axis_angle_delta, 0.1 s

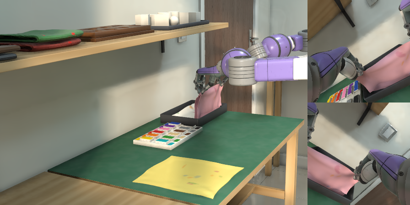R 658 -119 150, 40 1 -92, 92 2 40, 0, tips 17 32 124, 23 44 124, 6 43 123, -10 43 56. L 654 75 149, 40 1 -92, -92 -2 -40, 0, tips 16 -38 123, 24 -47 125, 6 -46 124, -10 -43 56. Base. Camera -202 1750 544, 53 -82 -23, -84 -54 -3

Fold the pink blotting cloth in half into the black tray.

right position: 0.7 0.0 -2.3; rotation: -0.16 0.99 -0.01 1.5; thumb: 0.5 4.2 -2.3; index: -0.7 -1.7 -1.0; middle: -0.3 -1.6 -1.2; ring: 0.0 0.0 0.0
left position: 0.6 0.0 -2.2; rotation: -0.23 0.97 -0.05 1.4; thumb: 0.6 -4.0 -2.3; index: -0.9 2.0 -1.1; middle: -0.3 1.9 -1.3; ring: 0.0 0.1 0.1
